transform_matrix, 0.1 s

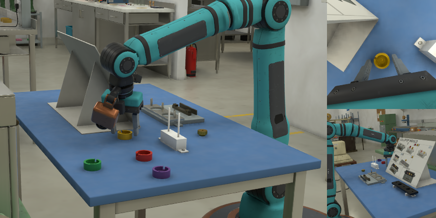R 608 56 25, -15 -21 -97, -80 60 0, 58. Camera 1091 1527 476, -37 -90 -24, -93 37 3
matrix: -0.576 -0.803 -0.155 0.608 -0.775 0.596 -0.209 0.056 0.260 0.000 -0.966 0.025; gripper: 0.058

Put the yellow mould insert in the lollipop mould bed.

matrix: -0.576 -0.803 -0.154 0.607 -0.775 0.596 -0.209 0.056 0.260 -0.001 -0.966 0.022
